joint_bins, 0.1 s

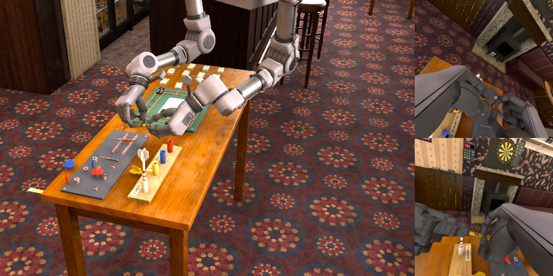R joints -14 -9 103 -152 45 167, 430 -20 190, 15 46 -88, 98 4 19, 0, tips 15 37 108, 21 54 110, 5 45 63, -12 43 56, -28 40 51. L joints -23 -9 106 -150 38 -123, 410 23 213, 43 -84 -33, -66 -54 51, 3, tips 16 -37 124, 21 -54 124, 5 -56 126, -12 -43 55, -28 -40 51. Torso joints 657. Base. Camera 1217 1006 940, -63 -58 -52, -69 73 2

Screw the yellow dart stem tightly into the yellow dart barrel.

128 128 128 128 128 128 0 128 126 129 128 130 129 128 128 128 128 128 128 128 128 128 129 128 131 122 135 139 47 128 129 128 128 127 128 128 126 128 128 128 130 128 128 129 128 128 128 128
